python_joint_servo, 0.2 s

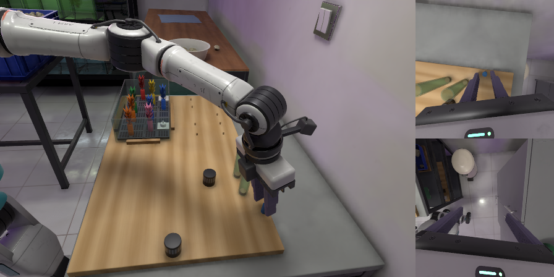R joints -32 126 30 88 121 -85 16, 460 -420 233, 0 0 -100, 0 -100 0, 128. L joints 87 12 -95 48 -102 77 -114, 669 158 54, 23 12 -97, 46 -89 0, 33. Torso joints 352. Base. Camera 542 -206 486, -3 81 -59, 100 8 6
right.servo_j([-0.561, 2.206, 0.532, 1.533, 2.104, -1.476, 0.275])
right.gripper.move(0.128)
left.servo_j([1.514, 0.210, -1.660, 0.833, -1.779, 1.343, -1.997])
left.gripper.move(0.033)
torso.move(0.352)
base.move(0.000, 0.000, 0.000)

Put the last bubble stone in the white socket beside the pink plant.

left.servo_j([1.500, 0.207, -1.665, 0.826, -1.785, 1.328, -1.997])
left.gripper.move(0.000)
